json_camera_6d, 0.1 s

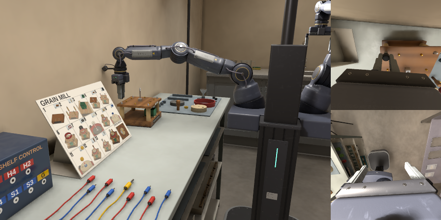R 878 -355 1573, 0 96 26, 94 9 -34, 110. L -236 -75 1460, 0 96 26, 33 -25 91, 19. Base. Camera 474, 0 -96 -27
{"right": {"position": [0.878, -0.355, 1.573], "rotation": [0.348, -0.247, 0.904, 0.938, 0.093, -0.335], "gripper": 0.110}, "left": {"position": [-0.236, -0.075, 1.460], "rotation": [-0.943, -0.088, 0.322, 0.333, -0.248, 0.910], "gripper": 0.019}, "base": [0.000, 0.000, 0.000]}

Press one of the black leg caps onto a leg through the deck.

{"right": {"position": [0.878, -0.355, 1.572], "rotation": [0.348, -0.248, 0.904, 0.938, 0.092, -0.335], "gripper": 0.110}, "left": {"position": [-0.235, -0.075, 1.460], "rotation": [-0.943, -0.087, 0.321, 0.333, -0.248, 0.910], "gripper": 0.009}, "base": [0.000, 0.000, 0.000]}
